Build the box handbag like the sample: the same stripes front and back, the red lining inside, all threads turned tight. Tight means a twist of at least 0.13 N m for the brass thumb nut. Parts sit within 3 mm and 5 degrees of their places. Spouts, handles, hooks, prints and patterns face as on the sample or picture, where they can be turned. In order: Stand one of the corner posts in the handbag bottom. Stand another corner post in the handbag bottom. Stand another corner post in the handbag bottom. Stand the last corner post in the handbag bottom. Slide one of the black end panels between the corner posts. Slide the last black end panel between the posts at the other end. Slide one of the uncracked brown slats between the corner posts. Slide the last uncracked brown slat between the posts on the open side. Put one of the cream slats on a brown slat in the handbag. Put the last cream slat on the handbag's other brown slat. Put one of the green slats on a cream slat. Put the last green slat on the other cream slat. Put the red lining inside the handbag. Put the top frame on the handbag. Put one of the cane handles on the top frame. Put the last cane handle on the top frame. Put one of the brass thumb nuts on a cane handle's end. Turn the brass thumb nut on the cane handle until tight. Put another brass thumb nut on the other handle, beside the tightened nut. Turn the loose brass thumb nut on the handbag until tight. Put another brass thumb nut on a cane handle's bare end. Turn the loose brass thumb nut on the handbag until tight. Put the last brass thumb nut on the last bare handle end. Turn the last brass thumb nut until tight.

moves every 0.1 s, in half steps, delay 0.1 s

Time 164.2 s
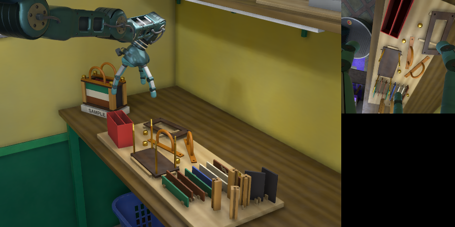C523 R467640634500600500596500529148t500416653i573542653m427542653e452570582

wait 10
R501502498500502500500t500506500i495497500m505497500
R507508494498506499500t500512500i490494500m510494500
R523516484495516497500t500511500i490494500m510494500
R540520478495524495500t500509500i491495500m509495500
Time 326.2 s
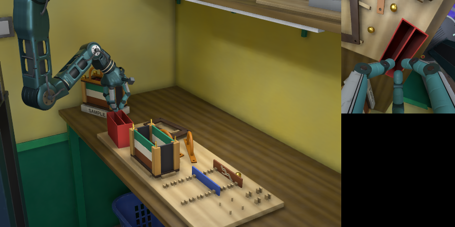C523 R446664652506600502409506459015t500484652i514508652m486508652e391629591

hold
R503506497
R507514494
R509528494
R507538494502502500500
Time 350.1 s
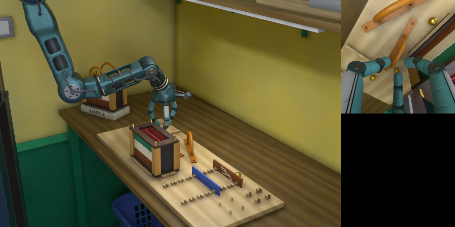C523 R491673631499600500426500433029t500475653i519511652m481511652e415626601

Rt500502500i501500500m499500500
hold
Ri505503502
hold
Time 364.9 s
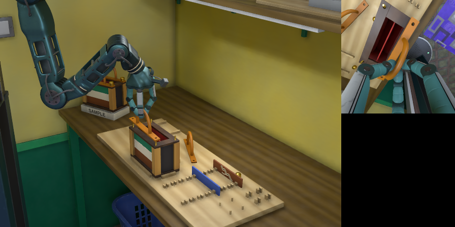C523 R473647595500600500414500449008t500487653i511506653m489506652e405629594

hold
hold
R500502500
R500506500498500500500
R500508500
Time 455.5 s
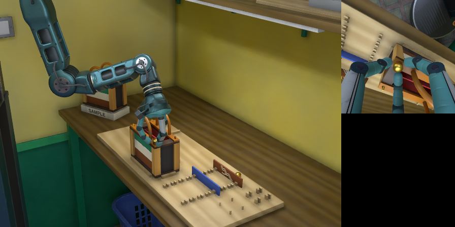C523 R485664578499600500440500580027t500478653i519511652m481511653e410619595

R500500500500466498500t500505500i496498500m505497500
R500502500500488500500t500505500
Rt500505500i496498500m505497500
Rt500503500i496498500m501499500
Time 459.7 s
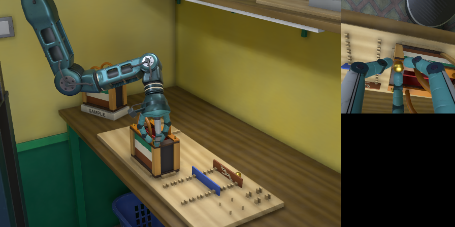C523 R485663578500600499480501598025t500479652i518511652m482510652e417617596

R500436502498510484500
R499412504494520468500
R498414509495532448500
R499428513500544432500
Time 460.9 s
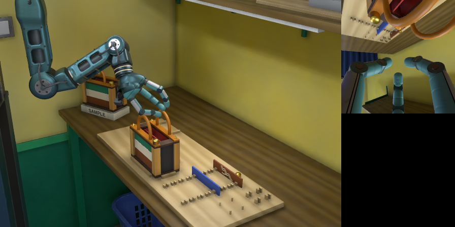C523 R491639585579560486557437554028t500478652i519511652m481511652e395620596

R513500517576554481500
R515500517577554487500
R515498517576552491500
R515498517575552496500
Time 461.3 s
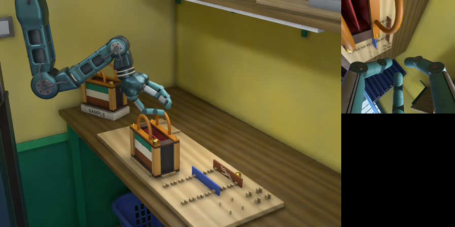C523 R494639589580558487557419488028t500478652i519511652m481511652e399620596

R515500519574554500500
R515498519573558504500
R513498519570560509500
R515498517568560516500
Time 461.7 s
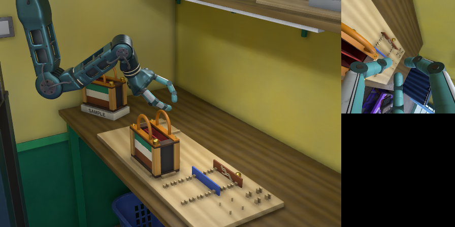C523 R497638593573567487540443428028t500478652i519511652m481511652e403620595

R515500517562562524500
R516498517553566530500
R516498517545568538500
R514498515536568545500
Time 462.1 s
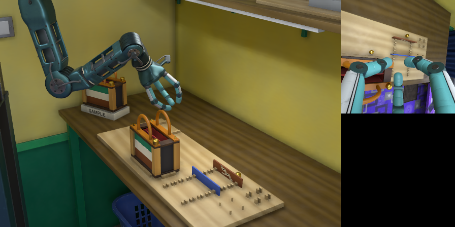C523 R499639597550586488504483401028t500478652i519511652m481511652e414618593

R514498515527570549500
R514498515519570551500
R516498515509572551500
R516504515500574551500
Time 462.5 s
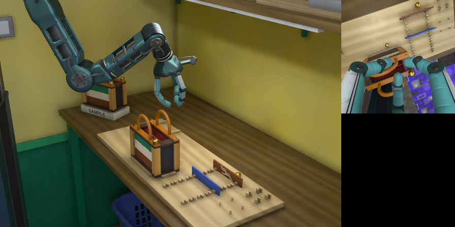C523 R501639600508599486458490410028t500478652i519511652m481511652e432612594

R515518517494576543500
R512536516487574530500
R509564512485558516500
R506586509489538507500
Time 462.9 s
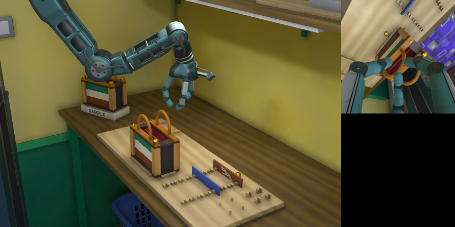C523 R504647603475595484423470443028t500478652i519511652m481511652e442606598

R501598504494518501500
R498602500
R498602499
R498602500
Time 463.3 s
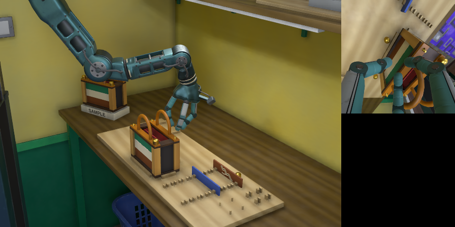C523 R504668603472595483420468450028t500478652i519511652m481511652e440608599

R500596500
R500586500
R500562500
R498536500501500498500
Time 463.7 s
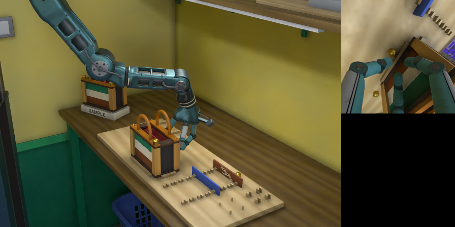C523 R504686603472595483420468450028t500478652i519511652m481511652e442606599

R500514500
hold
hold
R500504500
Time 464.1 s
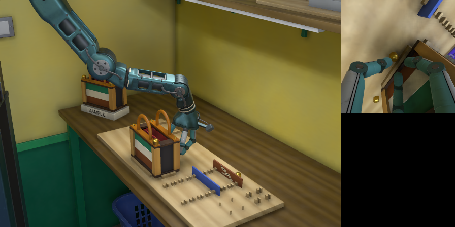C523 R504688603473595484419469450028t500478652i519511652m481511652e442606599

R500510500
R500522502
R500530500t500503500i498499500m502499500
R500526500t500503499i496498499m503498499
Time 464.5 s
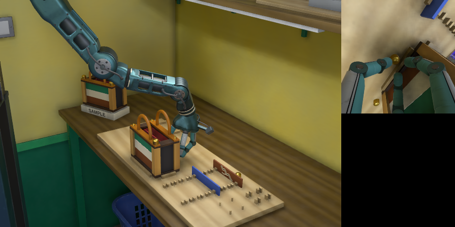C523 R503692603473595484419469450027t500479652i519511652m481511652e445604599

R500516500t500512495i485491493m515491493
Rt500501500i499500500m501500500
R500502500t500508497i491495496m509495496
Rt500503499i497498499m502499499
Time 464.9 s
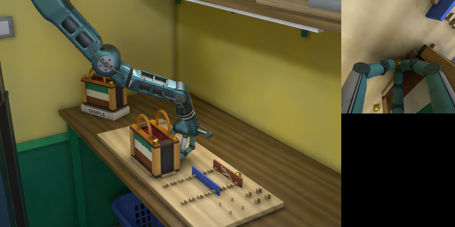C523 R504694603473595484419469450012t500485651i512507650m488507650e446603600

Rt500502500i498499500m502499500
hold
R502502501501500498500t500502500
R503502503
R508502506503500495500t500501500i499500500m500500501
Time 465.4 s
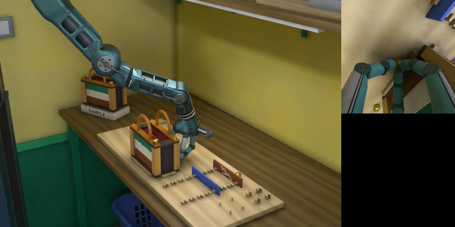C523 R504694603474595484419470450010t500486651i512507650m489507650e446603599

R513504509506500490500t500499500i501501500m499501500
R517504510507500488500i501501501m498501501
R517506510507500488500t500498500i502501501
R517506510507500488500t500499501m498501502
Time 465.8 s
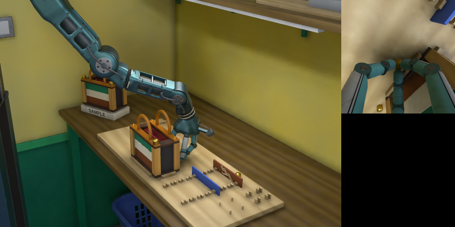C523 R507694605481597488417477448012t500485651i512507650m488507650e445604599

R517506510507500488500t500496501i505503502m495503502
R517508512508500490500t500497501i506503503m494503503
R512510507504500493500i506503503
R505508503i501501501m495503504
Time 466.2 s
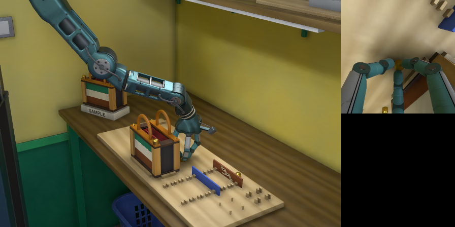C523 R510694608488599493416486447020t500482652i517510653m485509651e444605599

hold
Ri499499499m497502503
R504502499
R504502499
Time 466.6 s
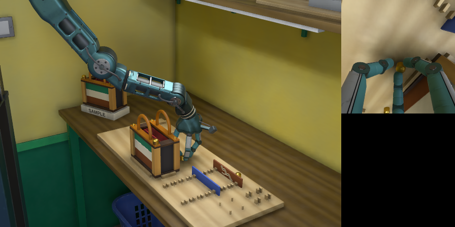C523 R511694608489599493416487447023t500481652i517510653m481511653e444605599

hold
Rm502499501
Rm502499500
Rm503498500
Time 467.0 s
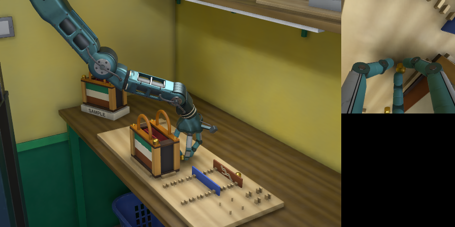C523 R511693608489599493416487447024t500481652i516509652m480511654e444605599

Rm503498499
R502506500m503498499
R504508501501500498500m503498499
R509510504504500493500
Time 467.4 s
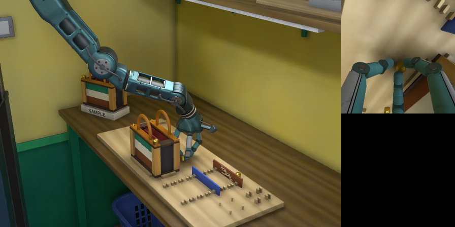C523 R511694608489599493416487447022t500481652i516509652m483510653e444605599

R514512507507500488500
R514514507507500488500
R512512507507500488500t500496500i503502500m498501500
R510506506t500494500i505503500m495503500
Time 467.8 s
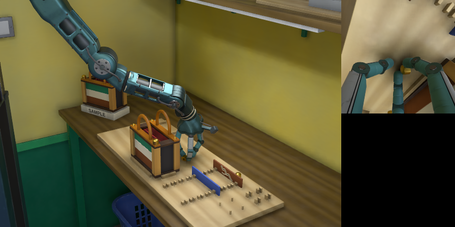C523 R514696610497600498415496447020t500482652i517510652m484509653e444605598

R503504503503500495500i504502500
Rt500494501i504502501m495503501
R500502502m496503501
Rm495503501
